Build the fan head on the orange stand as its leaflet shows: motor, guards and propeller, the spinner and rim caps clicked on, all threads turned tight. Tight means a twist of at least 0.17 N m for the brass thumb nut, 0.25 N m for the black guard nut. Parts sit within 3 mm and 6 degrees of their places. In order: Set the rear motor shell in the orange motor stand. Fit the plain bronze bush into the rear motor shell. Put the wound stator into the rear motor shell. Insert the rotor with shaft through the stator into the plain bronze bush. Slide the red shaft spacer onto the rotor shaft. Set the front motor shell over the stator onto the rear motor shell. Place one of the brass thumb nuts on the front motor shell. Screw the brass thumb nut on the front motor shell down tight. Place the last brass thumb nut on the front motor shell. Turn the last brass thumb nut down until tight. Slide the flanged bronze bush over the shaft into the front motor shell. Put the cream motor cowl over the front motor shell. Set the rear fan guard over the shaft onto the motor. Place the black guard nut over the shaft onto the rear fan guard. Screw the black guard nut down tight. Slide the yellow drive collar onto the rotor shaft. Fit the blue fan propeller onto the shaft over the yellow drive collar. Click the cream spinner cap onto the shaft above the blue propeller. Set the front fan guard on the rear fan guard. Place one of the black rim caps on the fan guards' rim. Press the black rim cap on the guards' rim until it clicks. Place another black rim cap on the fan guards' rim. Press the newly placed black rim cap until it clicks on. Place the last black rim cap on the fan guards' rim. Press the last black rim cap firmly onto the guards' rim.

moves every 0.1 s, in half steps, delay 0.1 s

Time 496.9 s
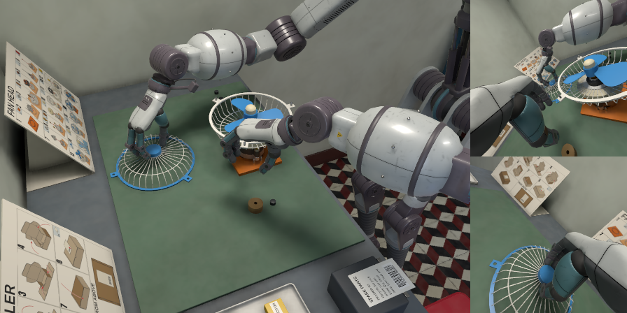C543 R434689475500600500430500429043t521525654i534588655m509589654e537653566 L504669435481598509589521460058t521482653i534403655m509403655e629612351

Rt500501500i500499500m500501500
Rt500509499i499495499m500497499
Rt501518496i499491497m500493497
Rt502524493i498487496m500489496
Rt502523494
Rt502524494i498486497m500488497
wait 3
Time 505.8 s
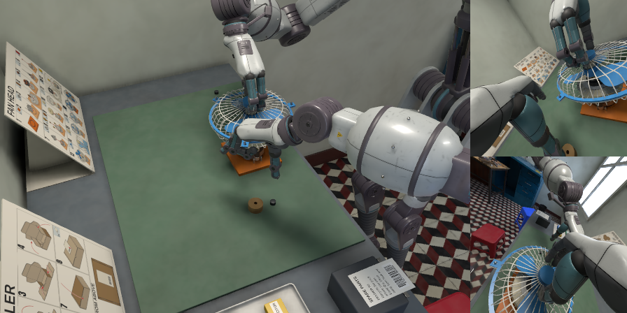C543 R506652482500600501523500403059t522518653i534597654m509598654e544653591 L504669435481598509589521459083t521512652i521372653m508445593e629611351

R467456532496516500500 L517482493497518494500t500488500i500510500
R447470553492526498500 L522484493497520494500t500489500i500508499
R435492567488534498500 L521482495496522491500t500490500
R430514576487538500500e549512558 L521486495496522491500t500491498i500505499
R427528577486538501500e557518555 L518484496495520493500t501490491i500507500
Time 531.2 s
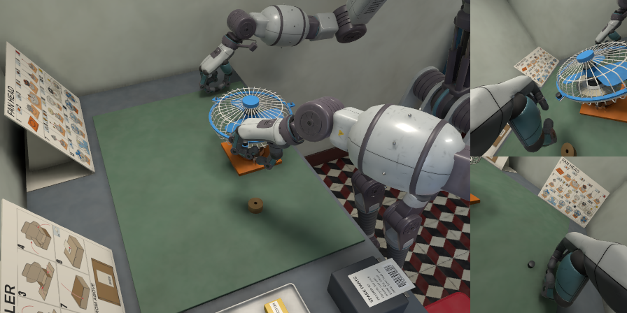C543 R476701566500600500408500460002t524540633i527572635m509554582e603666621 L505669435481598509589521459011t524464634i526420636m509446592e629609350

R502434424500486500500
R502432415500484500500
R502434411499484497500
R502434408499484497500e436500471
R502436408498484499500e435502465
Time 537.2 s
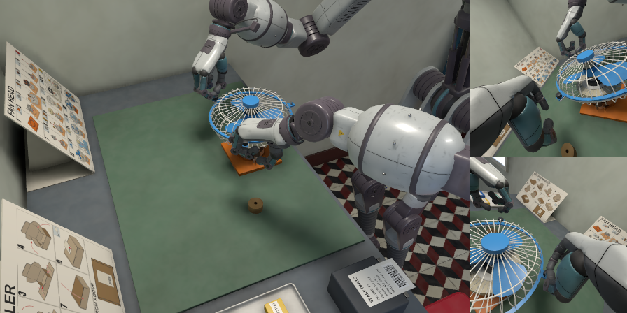C543 R479665503507600493431500428000t524549634i528566636m509554593e563665595 L505669435481598509589521459011t524464634i526420636m509446592e629609350

R500516500t501503497i501495497
R502514501t501506498i501493497m500500496
Rm500500496
Rm500500496
Rm500500496
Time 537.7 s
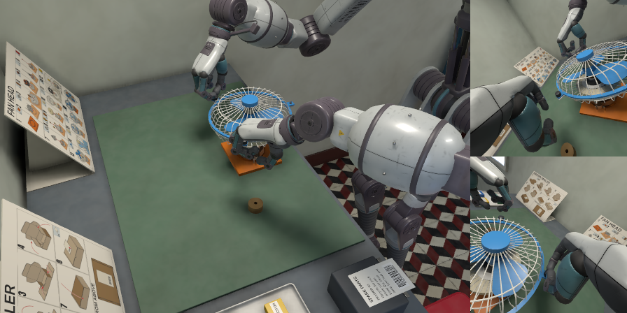C543 R479666503507600493431500428000t523549632i528564634m509554587e564666596 L505669435481598509589521459011t524464634i526420636m509446592e629609350

Rm500500496
R502506496i501494498m500500496
R502498496i501495498m500500496
R501492498t502505498
R500488500m500501498
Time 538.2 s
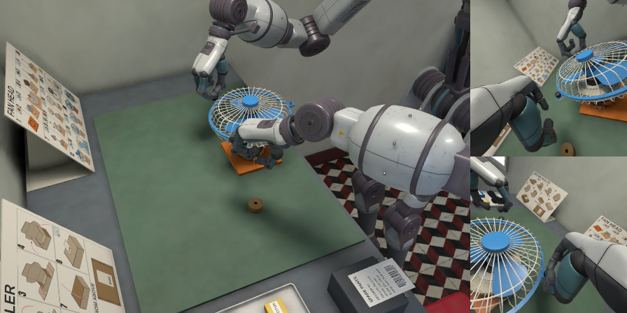C543 R479665503507600493431500428000t524549633i528564635m509554581e564666595 L505669435481598509589521459011t524464634i526420636m509446592e629609350

R500488500t501503498i500497498m500501500
R500492500t500497500i499504500m500500505
Rt500491500i498512500m500500507
Rt500489501i498514500m500499506
Rm500500503
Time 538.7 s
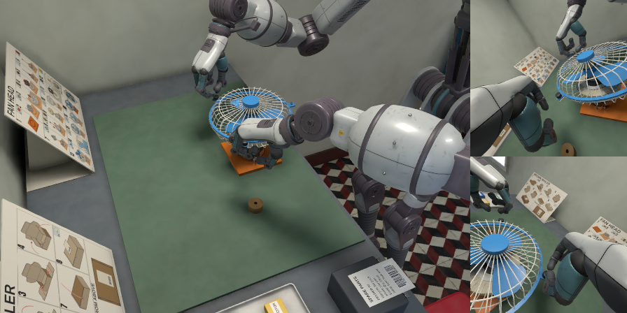C543 R479663503507600493431500428000t524544633i527572635m509555585e563665595 L505669435481598509589521459011t524464634i526420636m509446592e629609350

Rm500500507
hold
hold
R502504501
R502512501
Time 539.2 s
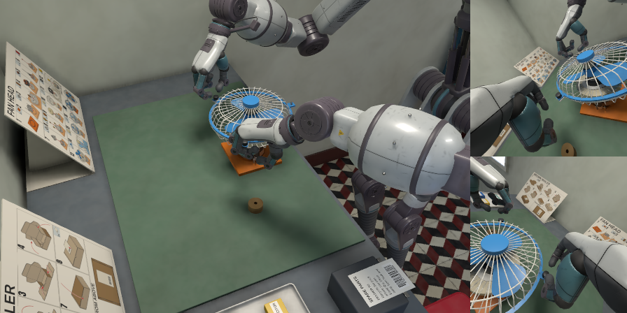C543 R479663503507600493431500428009t524538633i526579635m509554593e563665595 L505669435481598509589521459011t524464634i526420636m509446592e629609350

R503518499
R503518499
R501514498
hold
hold
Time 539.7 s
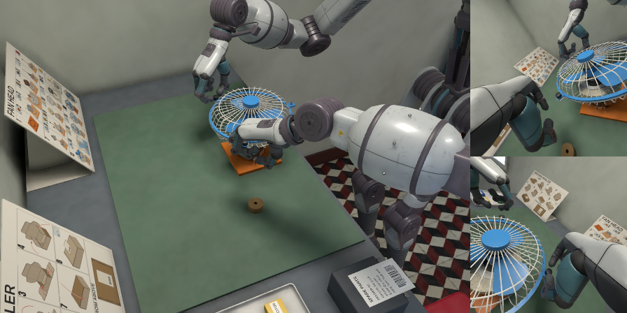C543 R479667503507600493431500428009t524538633i526579635m509554593e564666596 L505669435481598509589521459011t524464634i526420636m509446592e629609350

hold
Rt500506500i500497500
Rt500507500i500495500
hold
Rt501499499i501495500
Ri501495500
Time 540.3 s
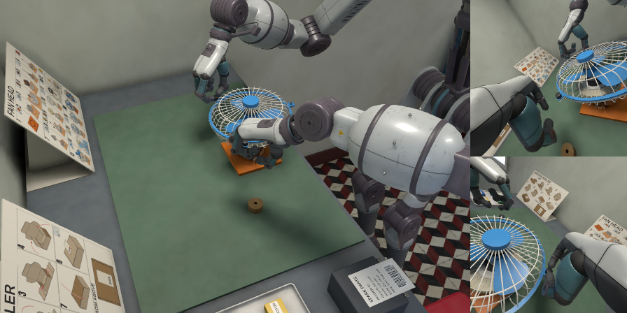C543 R479667503507600493431500428002t524542634i527575635m509554593e565666596 L505669435481598509589521459011t524464634i526420636m509446592e629609350

Rt500500499i500499500
Rt500504498i500499498m500500497
Rt500505498i500499498m500499496
R502496501
R500490500t501504499i501497499m500500496
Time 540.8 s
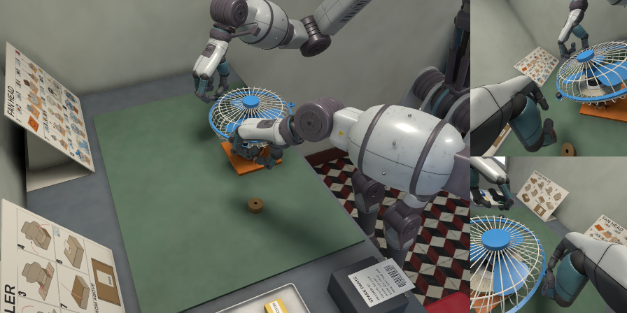C543 R479667503507600493431500428001t524542632i527573634m509554590e564666596 L505669435481598509589521459011t524464634i526420636m509446592e629609350

R500488500m500500496
R500492500i500498500m500500496
Rt500503499i500497499m500500496
Rt500504499i500496498m500500496
Rm500500496
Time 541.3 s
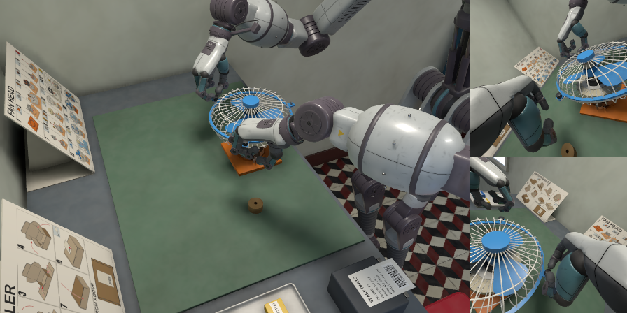C543 R479665503507600493431500428000t524544632i527571634m509554584e564665596 L505669435481598509589521459011t524464634i526420636m509446592e629609350

Rt500503499i500497499m500500497
Ri500498500m500501497
Rt500500502i500500503m500500512
R500498500t500502502i500498502
R500494500t500503502i500497502
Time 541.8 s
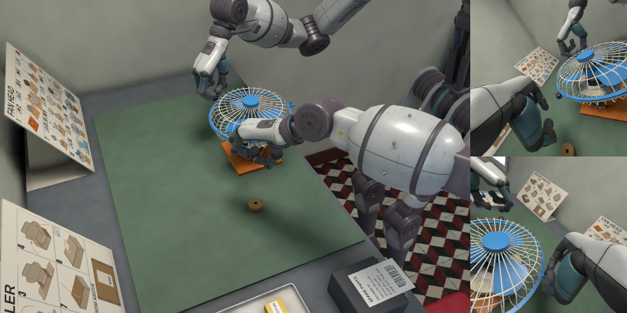C543 R479665503507600493431500428000t524547632i528568635m509553586e564665596 L505669435481598509589521459011t524464634i526420636m509446592e629609350

Rt500504500
Rt500501499i500498499
Rt501504498i501496497m500500497
R500500500i501495497
Rt500500499i500501499
Rt500492500i499509500m500500501
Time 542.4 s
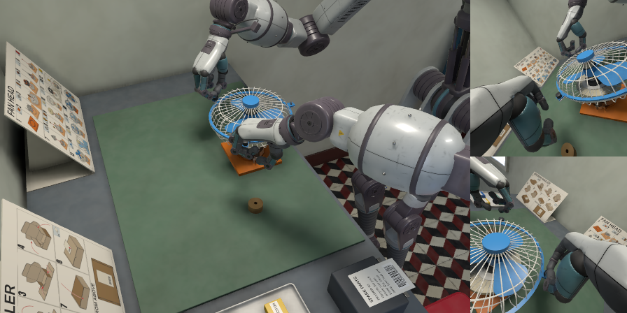C543 R479664503507600494431500428000t524550633i528566635m509554590e563665596 L505669435481598509589521459011t524464634i526420636m509446592e629609350

Rt500487501i498514500m499500503
Rt500488501
Rt500493500i499507500
hold
Ri500501500
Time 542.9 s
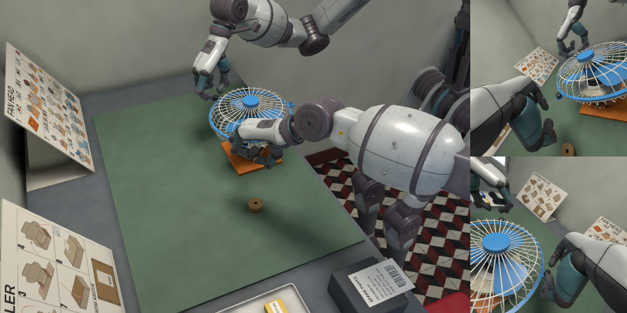C543 R479664503507600494431500428009t524537633i526579635m508554593e563665596 L505669435481598509589521459011t524464634i526420636m509446592e629609350

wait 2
R499486506t500498500i500502500
R500474516500502500500t500496500i499503500
R502488547501504503500t500497500
R507516576504506502500
R507538597505508503500i500501500
